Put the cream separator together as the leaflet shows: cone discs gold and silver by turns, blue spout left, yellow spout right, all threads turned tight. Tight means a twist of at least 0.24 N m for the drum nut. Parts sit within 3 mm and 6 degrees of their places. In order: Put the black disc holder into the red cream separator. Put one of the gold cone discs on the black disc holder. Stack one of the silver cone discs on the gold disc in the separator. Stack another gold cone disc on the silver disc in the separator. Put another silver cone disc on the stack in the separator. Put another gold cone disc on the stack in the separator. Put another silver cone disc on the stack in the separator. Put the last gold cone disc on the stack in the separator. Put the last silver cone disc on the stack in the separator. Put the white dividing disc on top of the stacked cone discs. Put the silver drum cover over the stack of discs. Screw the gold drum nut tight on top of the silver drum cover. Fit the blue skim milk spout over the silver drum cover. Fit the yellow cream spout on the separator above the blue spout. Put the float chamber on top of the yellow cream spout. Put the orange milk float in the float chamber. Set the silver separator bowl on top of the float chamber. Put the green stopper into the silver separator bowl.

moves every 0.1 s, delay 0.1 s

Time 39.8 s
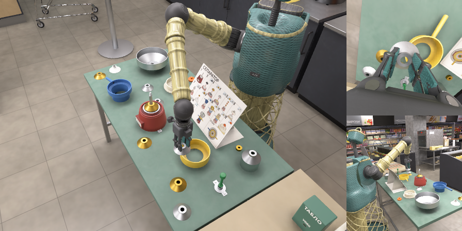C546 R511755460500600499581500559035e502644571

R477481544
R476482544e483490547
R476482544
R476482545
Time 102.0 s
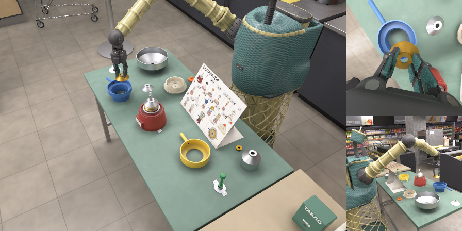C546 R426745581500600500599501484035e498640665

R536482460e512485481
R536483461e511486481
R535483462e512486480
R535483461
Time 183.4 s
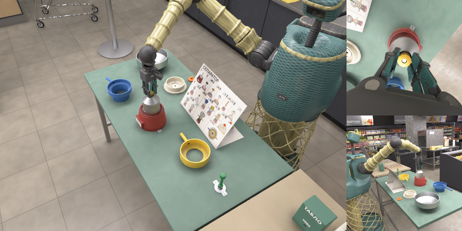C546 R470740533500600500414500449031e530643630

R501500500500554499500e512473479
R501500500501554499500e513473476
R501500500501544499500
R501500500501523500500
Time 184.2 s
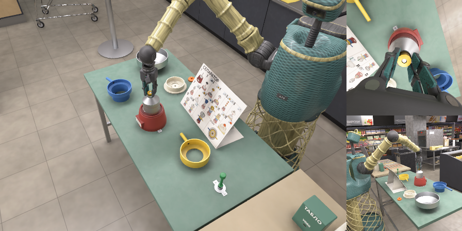C546 R470740533500600500404500527035e536630620

Re503495494
hold
R501499499501498500500
R501499500500480500500
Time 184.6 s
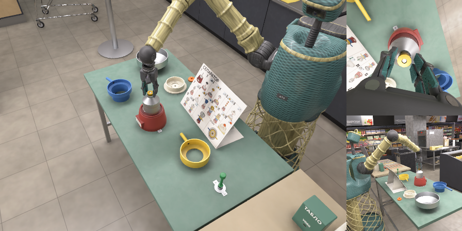C546 R470740533500600500403500526044e537629618

R500499500500460500500e488521521
R500500501500450500500e485528526
R500500500500448500500e486528524
R501500499500448500500e487527521
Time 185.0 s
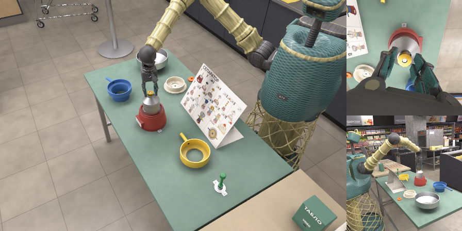C546 R470740533500600500408500460044e531639628

R501499499500448500500e488527519
R500499500500448500500
R500500500500448500500e489525515
R501500499500448500500
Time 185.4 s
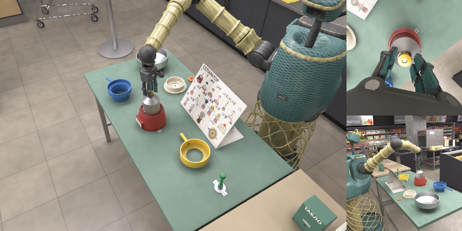C546 R470739533500600500463500407044e526650635

R501500500500448500500e491523512
R501499500500447500500
R501500500500447500500e493521509
R501500499500448500500
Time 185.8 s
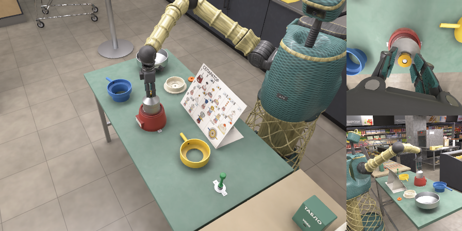C546 R470740533500600500540500408044e523659639

R501500500500448500500e494518507
R500499500500448500500
R501500500500448500500e495516505
R501500499500448500500
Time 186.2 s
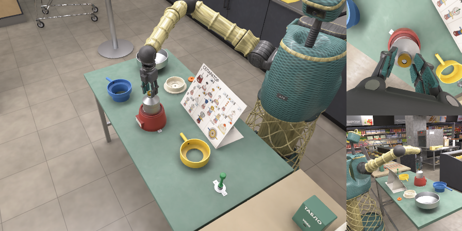C546 R470740533500600500593500463044e520666641

R500499499499448500500e496514505
R500499500499448500500
R501500500500448501500e497511504
R501499499500447501500
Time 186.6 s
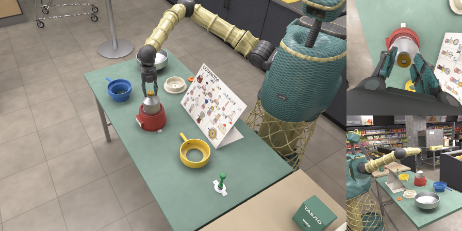C546 R470740533500600500592500539044e519672643

R501499499500448500500e497511502
R501500500500448500500
R501500500500448500500
R501499500500447500500e498508503
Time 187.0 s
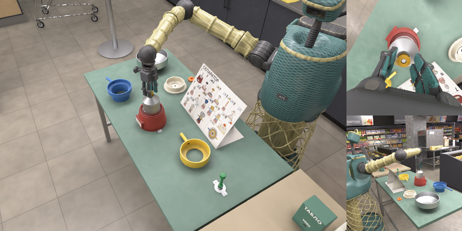C546 R470740533500600500537500593044e518675644

R501499500500449500500
R501500500500461500500
R500499499500476501500
R501499499500489500500
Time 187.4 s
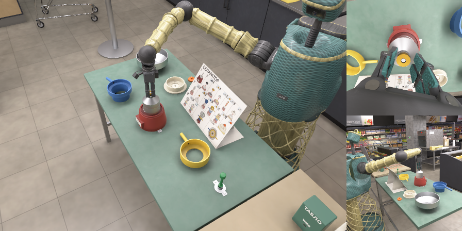C546 R470740533500600500480500598044e517677644

R501499500500497500500
hold
R500500500500500500478
hold
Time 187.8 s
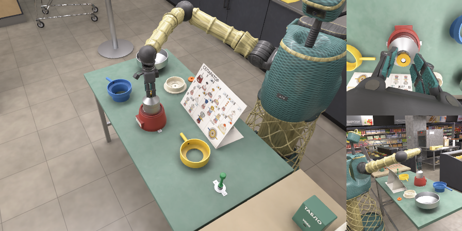C546 R470740533500600500477500597044e517678644

R501499499
hold
R501499501500503500500
R501499501500520500500e500501501
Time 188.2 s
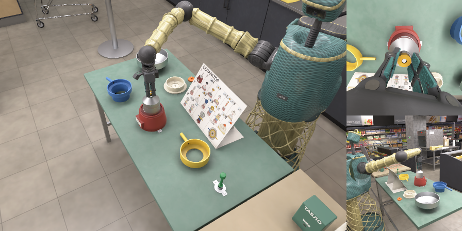C546 R470740533500600500478500598031e517677644

R501499501500539500500
R501499501500549500500
R501499501500552500500e502494499
R501499501500552500500
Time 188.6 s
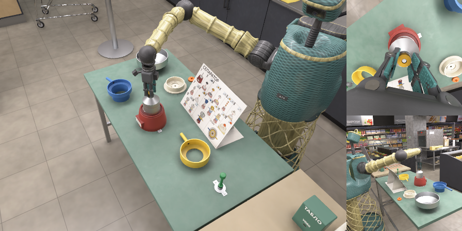C546 R470740533500600500542500591031e518675644

R501499501500552500500
R501499501501552500500e502492498
R501499501501552500500
R501499501500552500500
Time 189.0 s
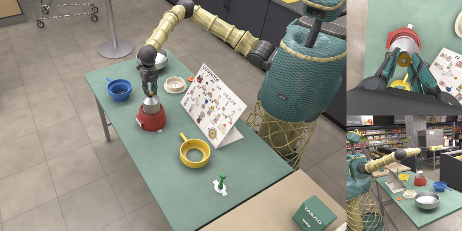C546 R470740533500600500593500536031e519672643

R501499501500552499500e503489497
R501499501501552499500
R501499501501553499500e504487495
R501499501500554499500
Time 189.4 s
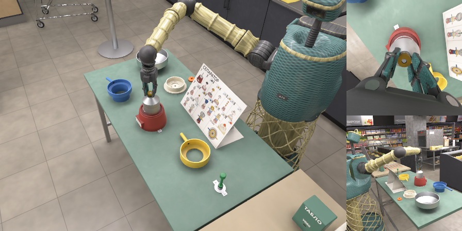C546 R470740533500600500592500461031e520667642

R501499501500555499500e505485495
R501499501501555499500e505484494
R501499500501555499500
R501499500500555500500e507480492
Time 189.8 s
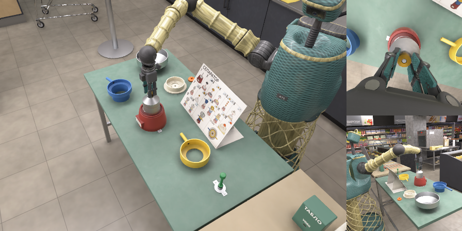C546 R470740533500600500535500406031e523660639

R501500501500554500500
R501500501500554500500e508479490
R501500501501555499500e508478488
R501500500501554499500e509476486
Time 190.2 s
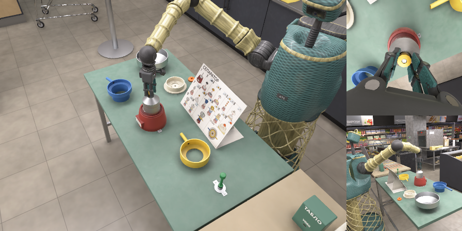C546 R470740533500600499457500410031e526651635

R501500500501554500500e511474484
R501500500501554500500
R501500501501554500500e513471479
R501500500501554499500e513472478
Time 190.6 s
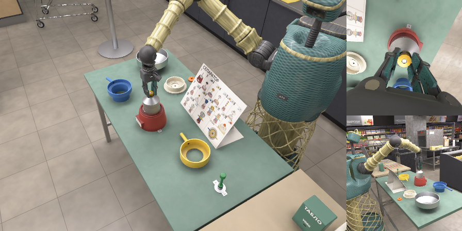C546 R470740533500600499405499468031e531639628

R501500500501554499500e514472474
R501500500501544499500
R501500500501523500500
hold
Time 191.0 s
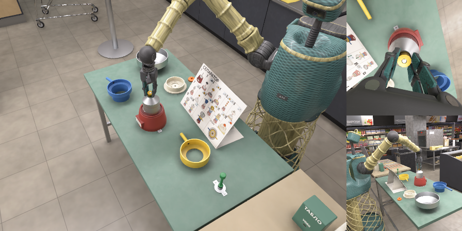C546 R470740533500600500404500528031e536630619

hold
R501500500500500500513
hold
Re502496495
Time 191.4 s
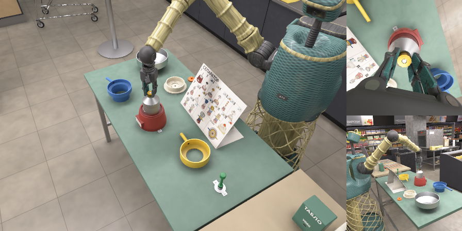C546 R470740533500600499404500529044e536630619

R500499500
R501498500501497500500
R501499500500480500500
R500500500500460500500e488521521
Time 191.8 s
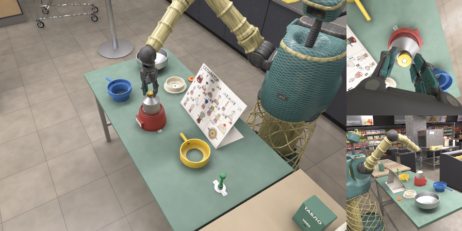C546 R471740533500600500401500517044e536630619

R500500500500450500500e485528526
R500500500500448500500e486528524
R501499499500448500500e487527521
R501499499500448500500
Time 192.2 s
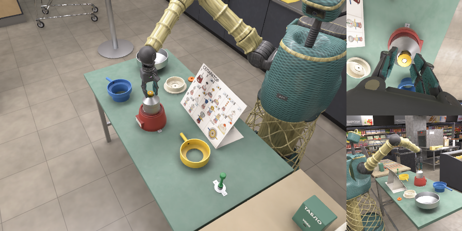C546 R470740533500600500417500444044e530642629

R501500500500448500500e488526517
R501500500500448500500
R500500500500448500500e490525514
R501499499500448500500
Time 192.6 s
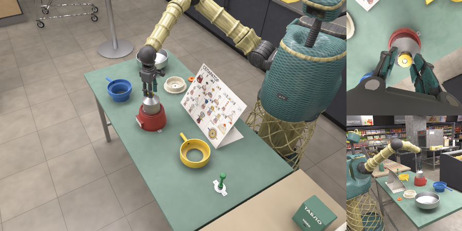C546 R470740533500600500481500402044e525652636

R501500500500448500500e492522511
R501500500500448500500
R500500500500448500500e493520508
R500499499500447500500
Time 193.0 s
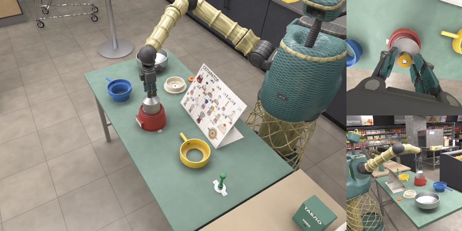C546 R470740533500600500556500417044e522661640

R501500500500447500500e495517507
R501500500500448500500
R501500500500448500500e495515504
R501499499499448501500
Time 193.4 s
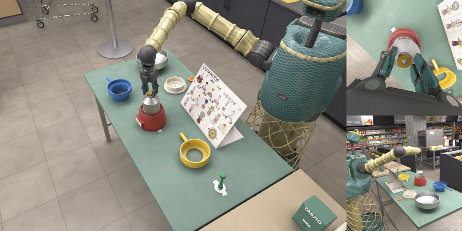C546 R470740533500600500598500481044e520668642

R501500499499448500500e496514504
R501499500500448500500
R500499500500448500500
R501499500500448501500e497511503
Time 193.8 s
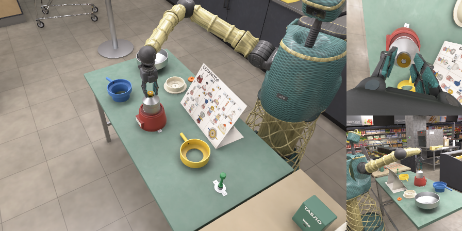C546 R470740533500600500583500556044e519672643

R501500500500448501500
R501500500500448500500
R500499499500448500500e497509501
R501499499500449500500
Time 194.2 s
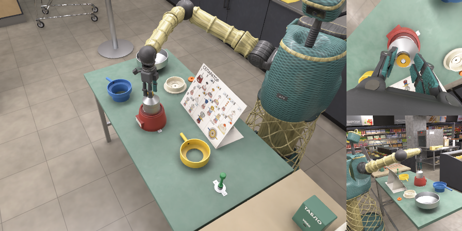C546 R470740533500600500520500598044e517676644

R501500500500461500500
R501499500500476500500
R501499500500489500500
hold
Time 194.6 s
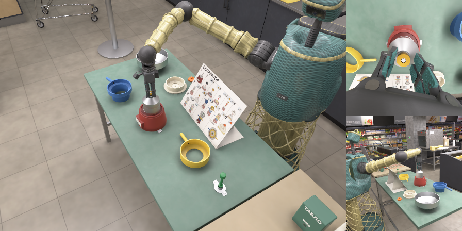C546 R470740533500600500479500598044e517678644

hold
R500500499500500500478
hold
hold
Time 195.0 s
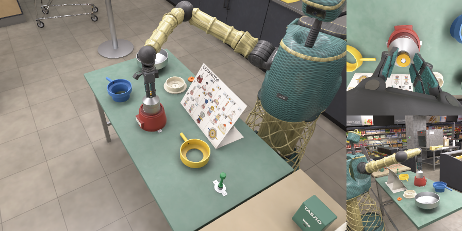C546 R470740533500600500478500598031e517678644

hold
R501499501500503500500
R501499501500520500500
R501499501500540500500e501497500
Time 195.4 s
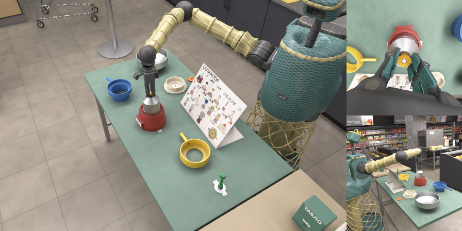C546 R470740533500600500490500599031e517677644

R501499501500550500500
R501499501501552500500
R501499501501553500500e502493498
R501499501501553500500
